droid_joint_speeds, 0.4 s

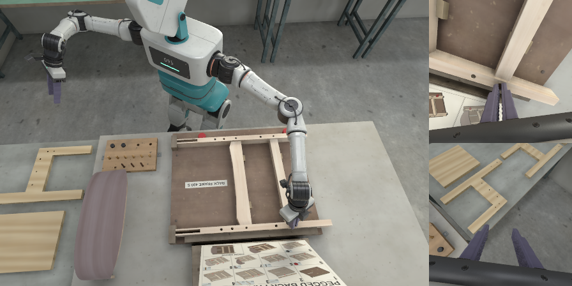R joints 93 76 -71 114 -106 93 55, 495 -418 1056, 47 -17 -87, -34 -94 0, 54. L joints 101 80 -113 54 -91 68 -140, 415 760 885, 14 25 -96, -90 43 -2, 6. Torso joints 343. Base. Camera 731 573 1911, -41 -25 -88, -51 86 0

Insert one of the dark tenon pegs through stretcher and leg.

[0.00, 0.00, 0.00, 0.00, 0.00, -0.01, 0.00, 0.58, 0.02, 0.02, 0.01, 0.03, -0.03, 0.02, 0.01, 0.80, 0.001, 0.000, 0.000, 0.000]
